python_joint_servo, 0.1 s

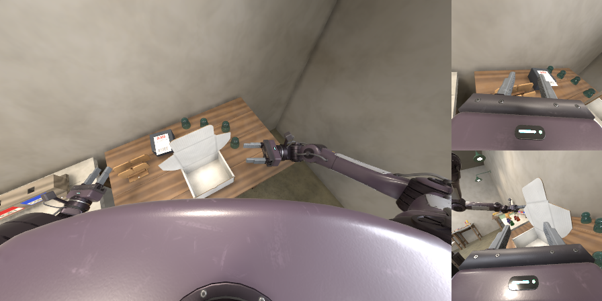R joints 31 55 -71 87 -21 63 -136, 397 -88 222, -4 100 7, 96 6 -26, 70. L joints -53 22 39 100 -22 31 -135, 330 502 191, 98 -8 -20, -2 -96 27, 49. Torso joints 858. Base. Head 0 62. Camera 117 2 770, 47 0 -88, 0 -100 0
right.servo_j([0.536, 0.966, -1.235, 1.525, -0.359, 1.092, -2.367])
right.gripper.move(0.070)
left.servo_j([-0.932, 0.384, 0.673, 1.742, -0.387, 0.548, -2.356])
left.gripper.move(0.049)
torso.move(0.858)
base.move(0.000, 0.000, 0.000)
head.move(0.002, 1.082)

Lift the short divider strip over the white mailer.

right.servo_j([0.414, 0.939, -1.126, 1.500, -0.307, 1.138, -2.235])
right.gripper.move(0.034)
left.servo_j([-0.864, 0.587, 0.645, 1.518, -0.470, 0.755, -2.340])
left.gripper.move(0.032)
